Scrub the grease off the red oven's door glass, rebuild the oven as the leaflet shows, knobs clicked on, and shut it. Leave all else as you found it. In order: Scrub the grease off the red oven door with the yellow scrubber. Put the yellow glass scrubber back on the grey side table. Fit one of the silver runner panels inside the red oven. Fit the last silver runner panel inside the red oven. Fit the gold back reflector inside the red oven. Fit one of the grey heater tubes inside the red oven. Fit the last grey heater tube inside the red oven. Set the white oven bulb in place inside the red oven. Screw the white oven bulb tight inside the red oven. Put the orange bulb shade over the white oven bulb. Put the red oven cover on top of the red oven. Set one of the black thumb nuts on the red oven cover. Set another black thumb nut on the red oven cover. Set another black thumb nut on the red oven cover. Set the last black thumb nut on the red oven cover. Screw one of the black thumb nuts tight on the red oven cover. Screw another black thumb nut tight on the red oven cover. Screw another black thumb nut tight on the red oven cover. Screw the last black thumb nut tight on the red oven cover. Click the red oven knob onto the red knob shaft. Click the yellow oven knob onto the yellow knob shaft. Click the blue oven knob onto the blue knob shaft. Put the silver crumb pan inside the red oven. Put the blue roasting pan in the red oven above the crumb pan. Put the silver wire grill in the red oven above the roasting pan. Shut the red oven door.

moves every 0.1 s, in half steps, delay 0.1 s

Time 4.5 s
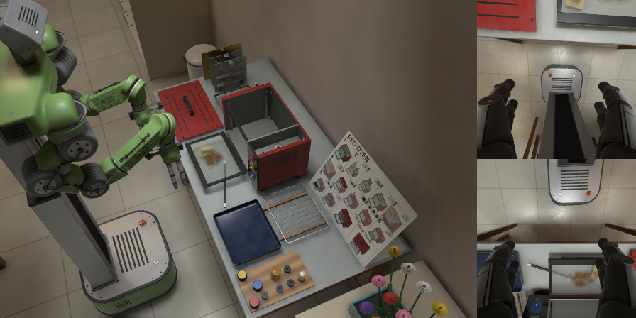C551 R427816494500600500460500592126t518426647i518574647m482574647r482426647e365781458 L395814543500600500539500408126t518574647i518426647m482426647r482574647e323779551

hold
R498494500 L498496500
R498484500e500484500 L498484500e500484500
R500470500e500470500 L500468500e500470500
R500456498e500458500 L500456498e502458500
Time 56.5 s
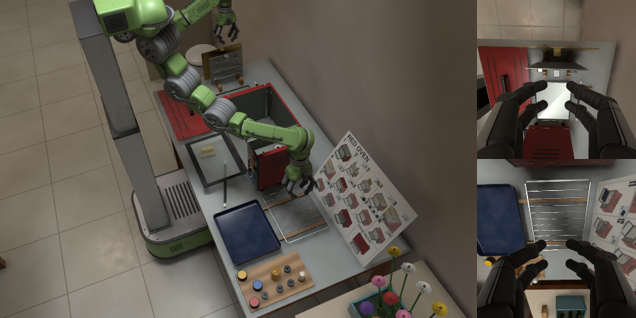C551 R544816466504599490593501537030t518477647i518523647m482523646r482477647e475760508 L477788670497600506593501537029t518522647i518478647m482478647r482522646e412749635

hold
hold
hold
hold
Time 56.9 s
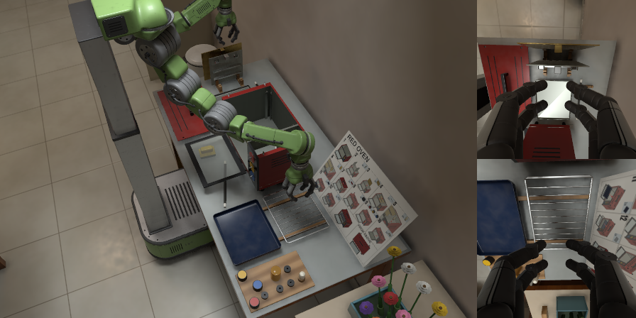C551 R545817463503599490593500537030t518477647i518523647m482523646r482477647e475760508 L478788667496600507593501537029t518522647i518478647m482478647r482522646e412749635

hold
hold
hold
L496516499502500500500
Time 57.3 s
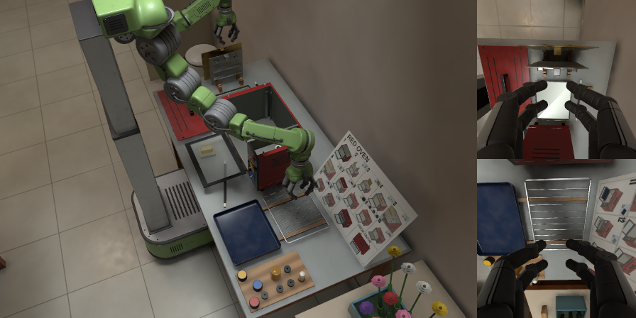C551 R545817465503599490593501537030t518477647i518523647m482523646r482477647e475760508 L478788669497600506593501537029t518522647i518478647m482478647r482522646e412749635

L496538503
L495558505504500501500
L495566505506500501500
L494558503
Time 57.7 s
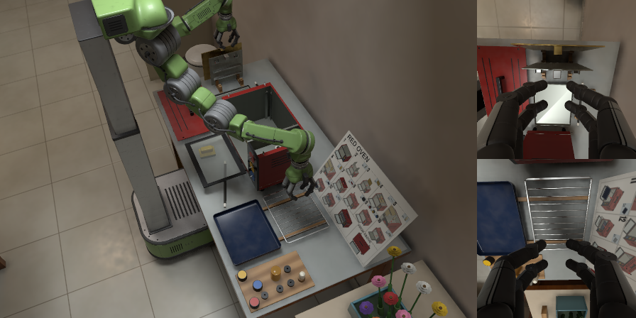C551 R545817464503599490593500537030t518477647i518523647m482523646r482477647e475760508 L477797669496600509593501537029t518522647i518478647m482478647r482522646e411754635

L496540503504498499500
L496522501
L496510499
L496504501
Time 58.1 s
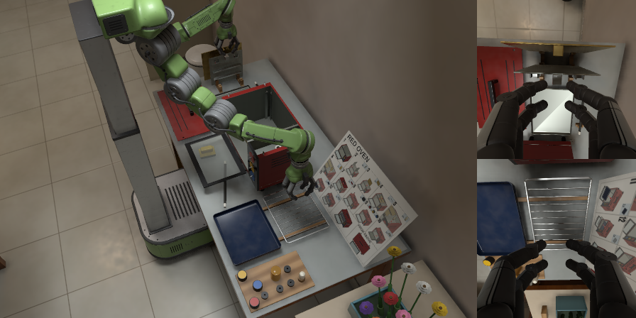C551 R545817464503599490593500537030t518477647i518523647m482523646r482477647e475760508 L477805669496599511593500538029t518522647i518478647m482478647r482522646e410759634

hold
hold
hold
L498516500
L498534500500502500500
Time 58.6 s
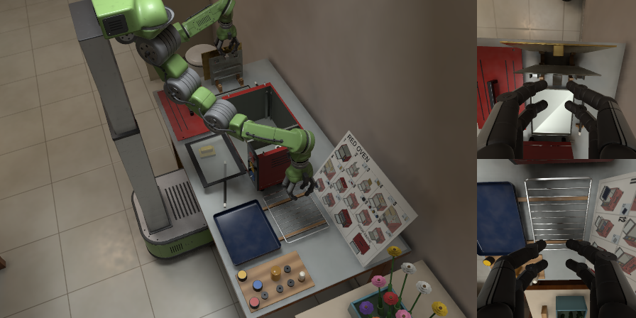C551 R545817464503599490593500537030t518477647i518523647m482523646r482477647e475760508 L477805669496599511593500538029t518522647i518478647m482478647r482522646e410760634

L498548500
L500554500
L498548500
L496534503
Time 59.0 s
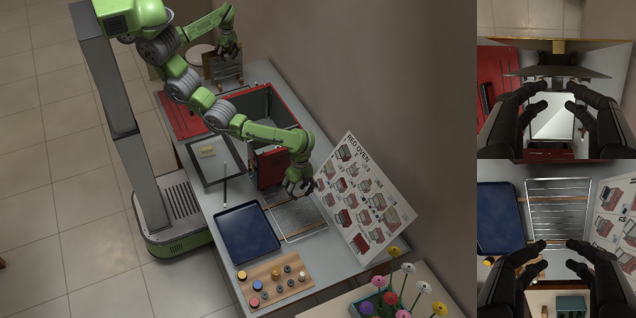C551 R545817464503599490593500537030t518477647i518523647m482523646r482477647e475760508 L477815669496599511593500537029t518522647i518478647m482478647r482522646e409764634

L496516503
hold
hold
L498500500500502500500t500497500i500503500m500503500r500498500
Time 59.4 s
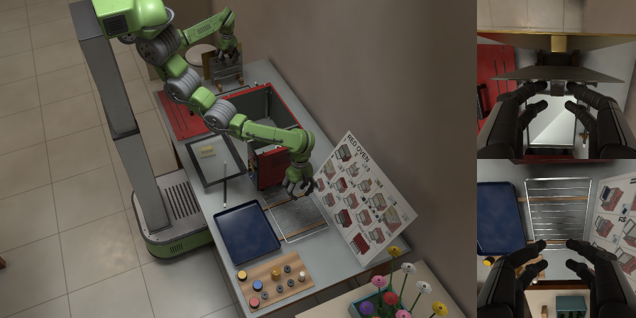C551 R545817464503599490593500537030t518477647i518523647m482523646r482477647e475760508 L477820669496599511593500537029t518522647i518478647m482478647r482522646e409766633

Lt500491500i500509500m500508500r500492500
Lt500493500i500506500m500506500r500494500
L496500501500498500500t500491497i500513496m500513496r500487496
L496500501t500481491i500528486m500526487r500474487
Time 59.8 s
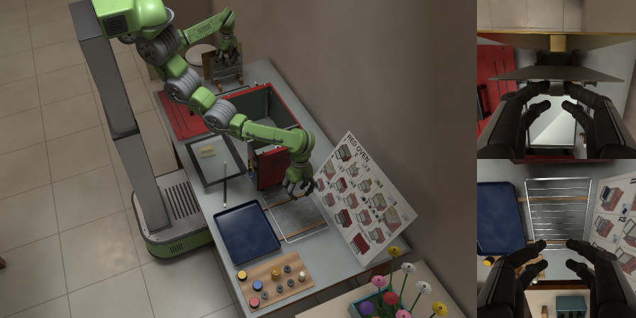C551 R545817464503599490593500537030t518477647i518523647m482523646r482477647e475760508 L477820669496599511593500536017t518516647i518483647m482484646r482516646e409766633

Lt500471483i500541473m500538475r500463476
Lt500470482i500542471m500531478r500469478
Lt500469482i500544471m500531479r500469479
hold
L498494500
L498478500m500531478
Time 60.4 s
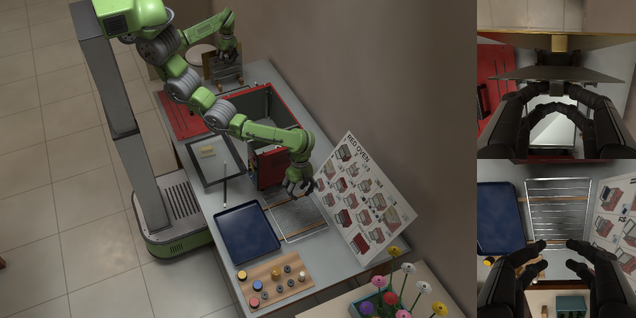C551 R545817464503599490593500537030t518477647i518523647m482523646r482477647e475760508 L477820669495599511593500537013t518514646i518485646m482495642r482505641e409766633

L500456498
L507432493
L518414488
L540410476
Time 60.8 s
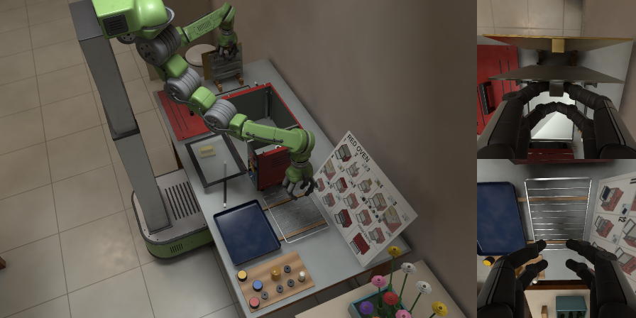C551 R545817464503599490593500537030t518477647i518523647m482523646r482477647e475760508 L478811668496599511593500537013t518514646i518485646m482495642r482505642e410763633

L564410465
R498498502 L579412458500500500500
Re500502500 L581414454e573428500
Re500504500 L576414449e568424495
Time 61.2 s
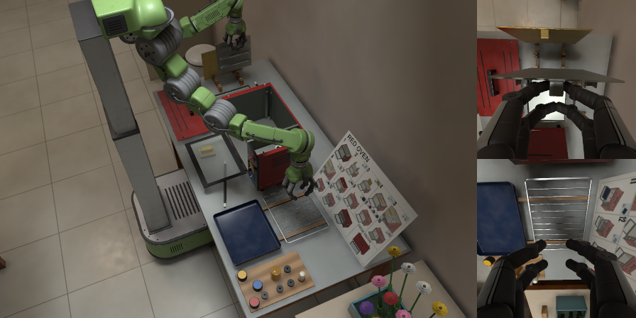C551 R545817464503599490593500537030t518477647i518523647m482523646r482477647e475760508 L490793661496599511593500537013t518514646i518485646m482495642r482505642e421752635

Re502504500 L570414441500500498500e565428489
Re502504500 L563416435e560432482
Re502504500 L557416428501500496500e553428477
Re502504500 L554418420e550428472
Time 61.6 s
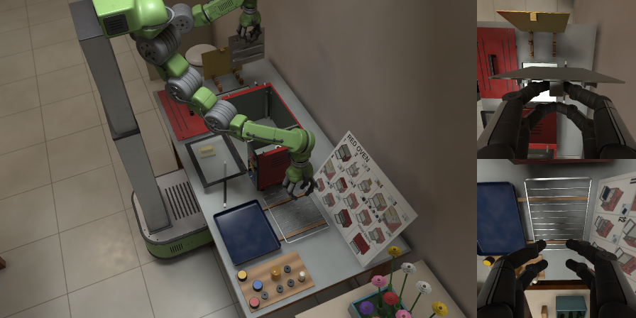C551 R545817464503599490593501537030t518477647i518523647m482523646r482477647e475761508 L506775649496599511593500537013t518514646i518485646m482495642r482505642e435736632

L549420417499500496500
L542424412499500496500
L532432404
L509448392499500496500
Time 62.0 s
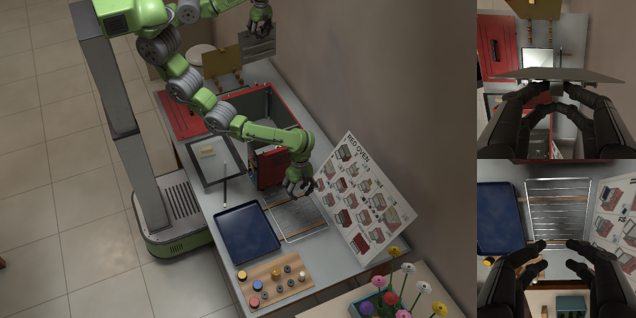C551 R545817464503599490593500537030t518477647i518523647m482523646r482477647e475762508 L517758630498599512593497537013t518514646i518485646m482495642r482505642e445721625

L486466385
L465484383499500496500
L453494385
L449500388500500498500
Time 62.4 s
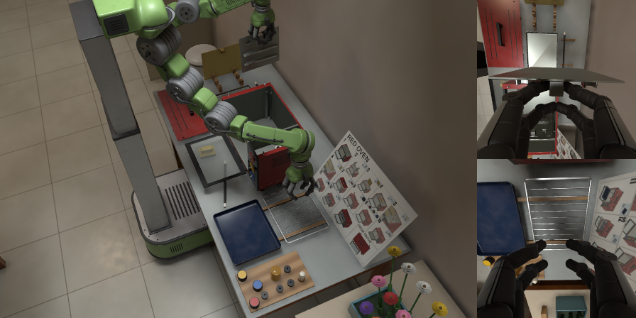C551 R545817464503599490593501537030t518477647i518523647m482523646r482477647e475762508 L516751606500599512593495537013t518514646i518485646m482495642r482505642e445715615

L452502389500500498500
L459506404500500498500
L467508423
L476514448
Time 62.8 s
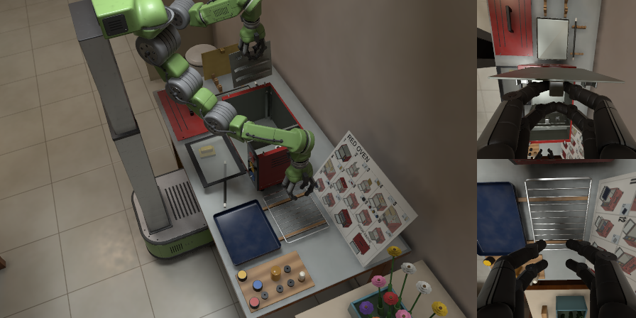C551 R545817464503599490593500537030t518477647i518523647m482523646r482477647e475762508 L507752583502599513593493537013t518514646i518485646m482495642r482505642e439715605

L482516469
L489514486
L493510497
L496504501
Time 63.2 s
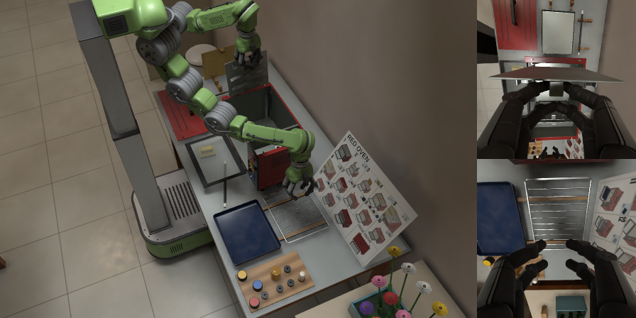C551 R545817464503599490593500537030t518477647i518523647m482523646r482477647e475762509 L503755574502599512593494537013t518514646i518485646m482495642r482505642e437718602

hold
hold
hold
L498514502504500501500
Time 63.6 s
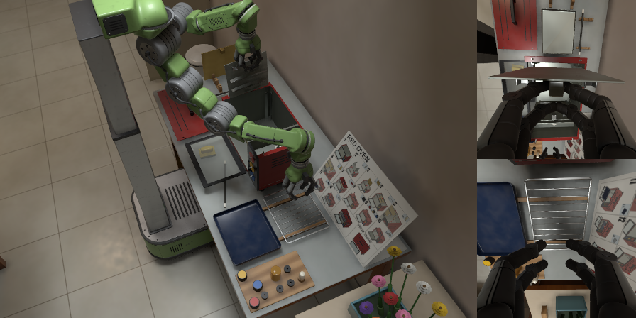C551 R545817464503599490593500537030t518477647i518523647m482523646r482477647e475762508 L503756574502599512593494537013t518514646i518485646m482495642r482505642e437719602

L498528502509500504500
L495532507
L494524511504500501500
L491520516i499544470
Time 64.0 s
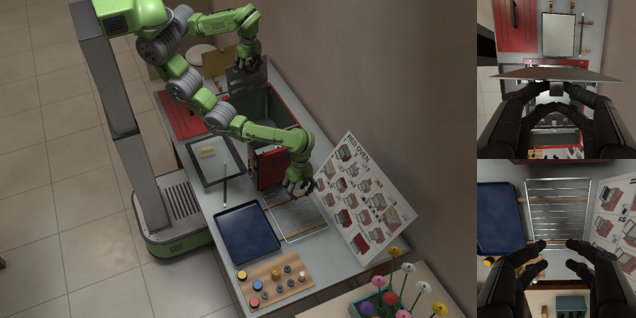C551 R545817464503599490593500537030t518477647i518523647m482523646r482477647e475762508 L503761575500599516593494537013t518514646i518485646m482495642r482505642e438721601

L491514514
L494514509
L494516503
L496514501e502510500
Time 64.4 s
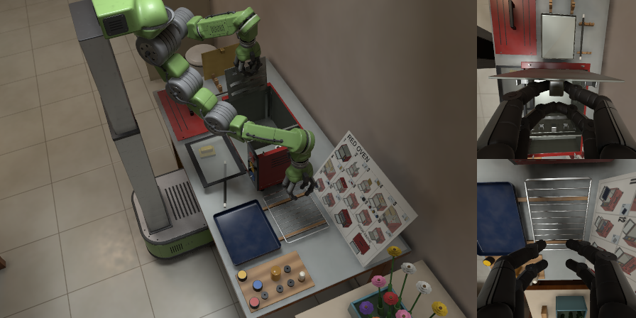C551 R545817464503599490593500537030t518477647i518523647m482523646r482477647e475762508 L502765577500599517593494537013t518514646i518485646m482495642r482505642e437725602

L494512499e500504500
L489506498e496502501
L483502497e494502499
L490504502498500502500e504502501
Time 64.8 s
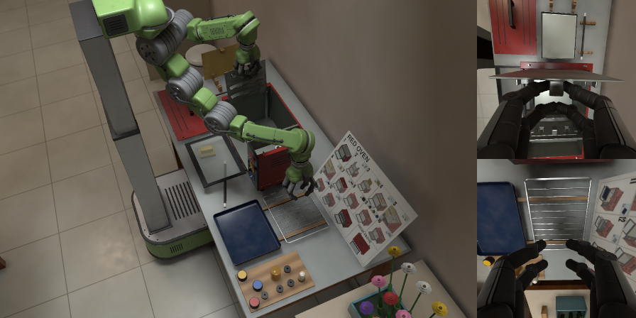C551 R545817464503599490593500537030t518477647i518523647m482523646r482477647e475762508 L502768577500599517593494537013t518514646i518485646m482495642r482505642e436726602

L503510506495500505500e515500503
L512518510493498507500
L513524512493498507500
L508526509493500503500
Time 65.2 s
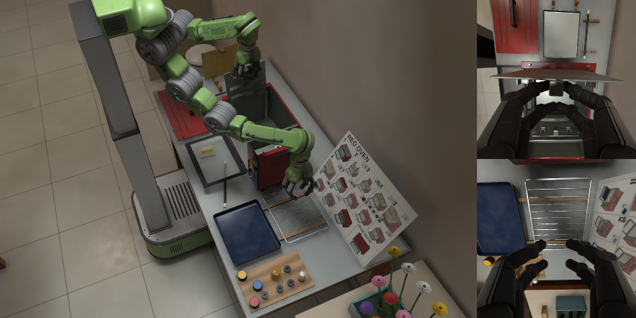C551 R545817464504599490593500537030t518477647i518523647m482523646r482477647e475762508 L502771577497599514593498537013t518514646i518485646m482495642r482505642e437727603

L501526506e503518506
L496516503e500508502
hold
hold
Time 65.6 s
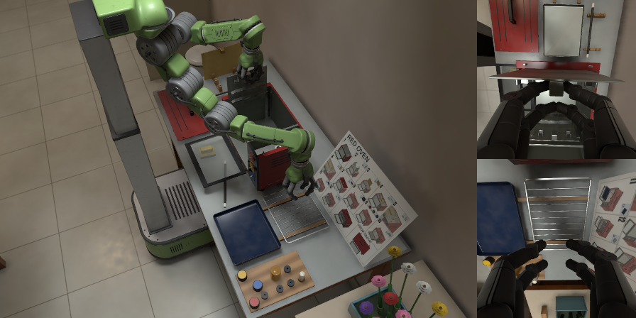C551 R545817464503599490593501537030t518477647i518523647m482523646r482477647e475762508 L504776578495599511593501538013t518514646i518485646m482495642r482505642e438730604

hold
hold
hold
hold
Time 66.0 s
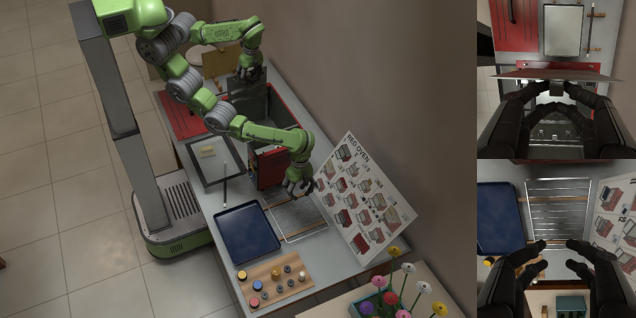C551 R545817464503599490593500537030t518477647i518523647m482523646r482477647e475762508 L504776578495599511593501537013t518514646i518485646m482495642r482505642e438731604

L496498503
hold
hold
hold
L496520501
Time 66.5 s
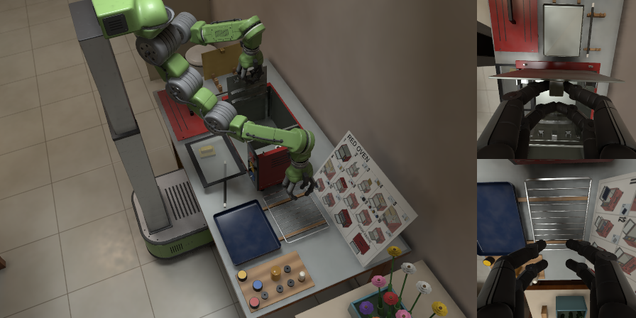C551 R545817464503599490593500537030t518477647i518523647m482523646r482477647e475762508 L504776578495599511593501538013t518514646i518485646m482495642r482505642e438731604

L496544501
L496566503498500500500
L496576503498500498500
L496582503
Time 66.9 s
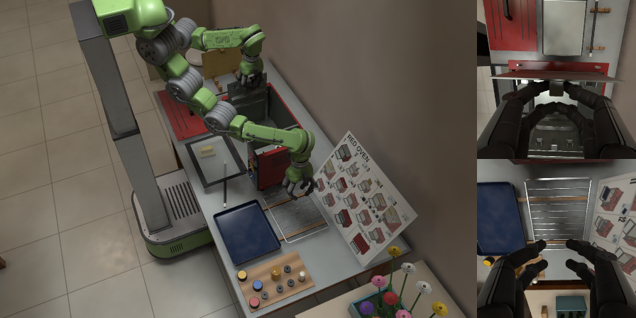C551 R545817464503599490593500537030t518477647i518523647m482523646r482477647e475762508 L504787578494599510593501538013t518514646i518485646m482495642r482505642e438737605

L496580501498500498500t501470483i499544470
L496570501i499544470e496536503
L496558501i499544470e496524503
L496540501i499544470
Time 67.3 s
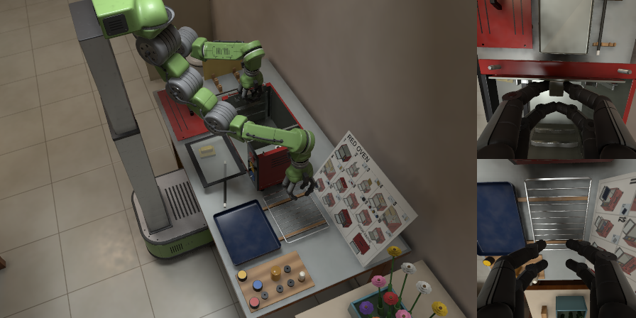C551 R545817464503599490593500537030t518477647i518523647m482523646r482477647e475762508 L504804578495599509593501538013t519514646i518485646m482495642r482505642e437748605

L496526503i499544470
L496510503
hold
hold
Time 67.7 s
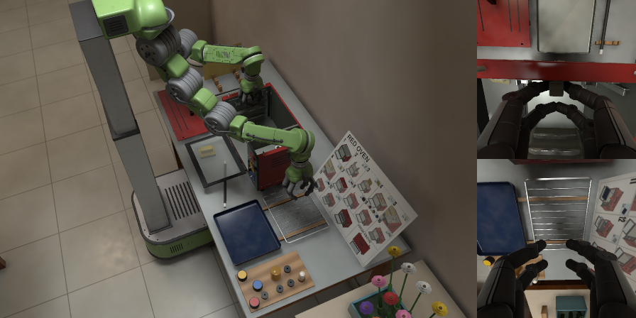C551 R545817464504599490593500537030t518477647i518523647m482523646r482477647e475762508 L504808578495599509593501537013t519514646i518485646m482495642r482505642e436750606

hold
Lt500484493i499525488m500517491r500483491
Lt500501500i500501500m500501500r500499500
Li500499500m500499500r500501500
L496502503t500501500i500499500
Lt500501499i500499499m500499499r500501499
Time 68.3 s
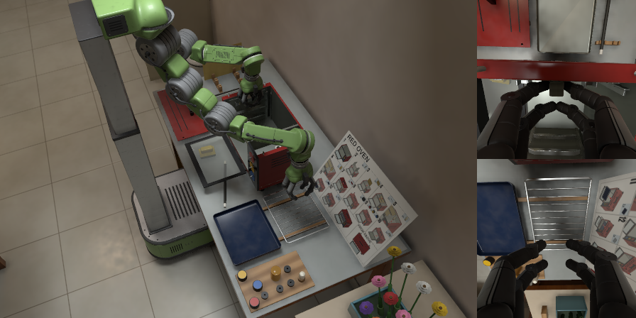C551 R545817464503599490593500537030t518477647i518523647m482523646r482477647e475762508 L504808578495599509593501537017t519516646i518483646m482493643r482507643e436750606

L498494500t500502500i500498500m500498500r500502500
L498476498t500506500i500495500m500491502r500509502
L498454498i500495500m500488503r500511503
L497428507i500497500m500489503r500511503
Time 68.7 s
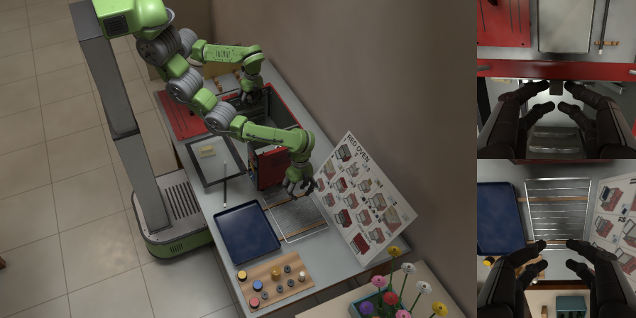C551 R545817464503599490593500537030t518477647i518523647m482523646r482477647e475762508 L504805578495599509593501538025t519520646i518480646m482488643r482512643e437749606

L494412524m500492502r500507502
L488430563t500500501r500505502
L479460602500500500500
L471484624
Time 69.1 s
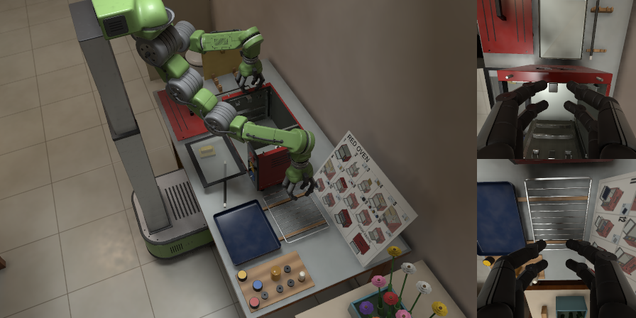C551 R545817464503599490593500537030t518477647i518523647m482523646r482477647e475762508 L503791587496600509593501538029t519523646i518478646m482479646r482521646e435743608

L466496627500500500500
L461504626500500500500
L457508623
Re502496500 L454512619m500499501e455520539
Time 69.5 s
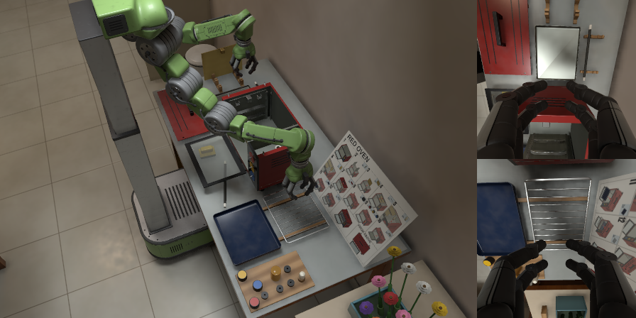C551 R545817465503599490593500537030t518477647i518523647m482523646r482477647e475762508 L496790613497600507593500538029t519522647i518478646m482478646r482522647e425744620

Re502494500 L454514619500500500500e460528534
L454514621
L455514623
Re502498500 L453514623e474518525
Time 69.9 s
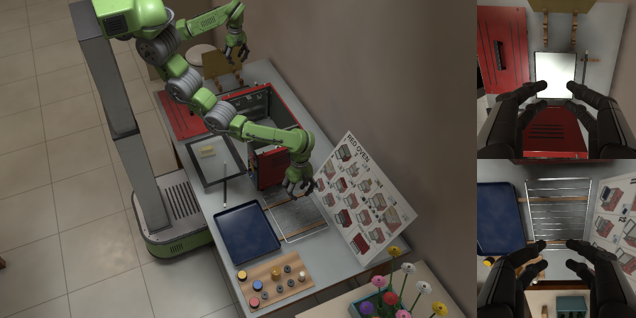C551 R545817464503599490593501537030t518477647i518523647m482523646r482477647e475761508 L488793638497600506593500538029t519522647i518478646m482477647r482522647e415748628

L454514621
L454514621500500500500
L454516619
L455524613
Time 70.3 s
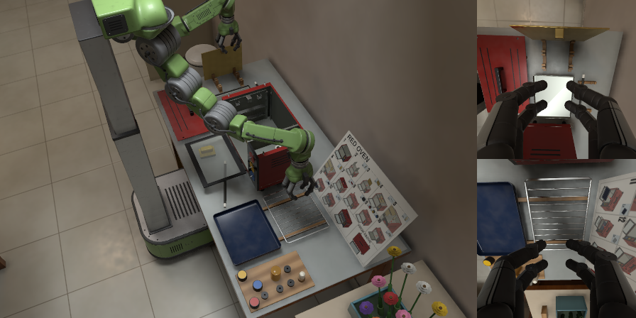C551 R545817464503599490593500537030t518477647i518523647m482523646r482477647e475761508 L479795664497600506593500538029t519522647i518478646m482477647r482522647e411751633

L461532601
L473536569e499508516
L485536536
L492528514502502500500
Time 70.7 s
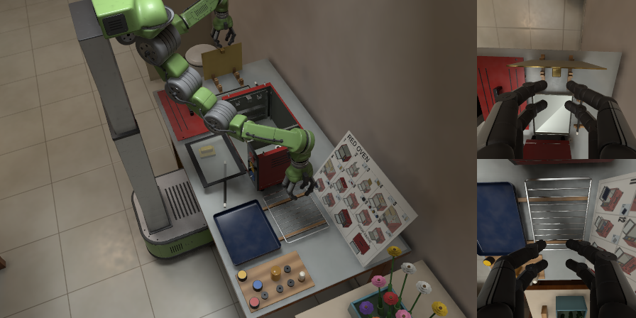C551 R545817464503599490593500537030t518477647i518523647m482523646r482477647e475761508 L473802681497600506593501538029t519522647i518478646m482477647r482522647e410753638

L497516505
L498506500
L496502501
hold
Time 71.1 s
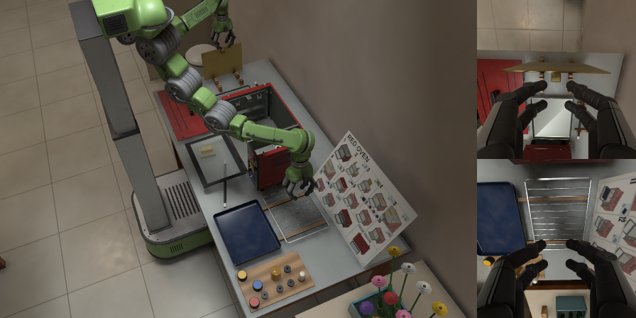C551 R545817464503599490593500537030t518477647i518523647m482523646r482477647e475761508 L472805682497600506593500537029t519522647i518478646m482477647r482522647e409754638

hold
hold
L498516500502500500500
L498532500504500501500
